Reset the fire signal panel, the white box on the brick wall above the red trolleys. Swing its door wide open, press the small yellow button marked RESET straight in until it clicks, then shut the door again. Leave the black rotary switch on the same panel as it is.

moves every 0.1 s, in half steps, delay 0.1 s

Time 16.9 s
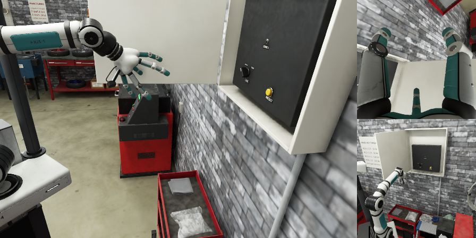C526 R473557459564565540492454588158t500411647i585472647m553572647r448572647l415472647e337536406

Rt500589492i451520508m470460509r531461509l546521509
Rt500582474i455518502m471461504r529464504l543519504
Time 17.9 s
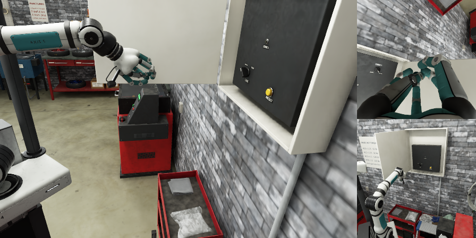C526 R473557459564565540492454588022t500519635i515496632m512513635r487515634l483497633e337536406

Rt500491505m502506492r498504492
Rt500495502i504498497m502504497r498503497
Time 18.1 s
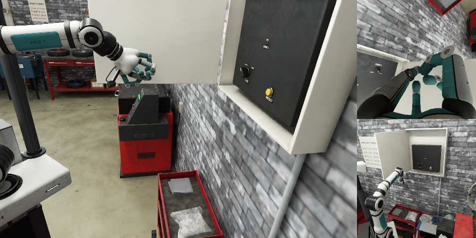C526 R473557459564565540492454588019t500505644i522493613m514518612r486519613l477493612e337536406

Ri502499497m502502497r499502496
R504498492500502498500t500498501
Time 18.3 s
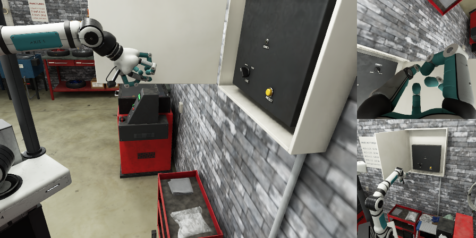C526 R473557459564565540492454588020t500502645i524492611m515521611r485521611l475492609e337536406

R517494487498506496500l499500499
R531492480496510494500
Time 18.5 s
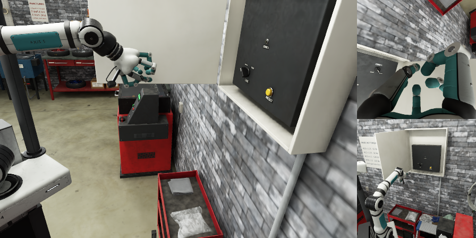C526 R474557458565565539493454588020t500500646i525492609m516522609r484522609l475492609e337536406

R545492479495512490500
R556494475493514488500
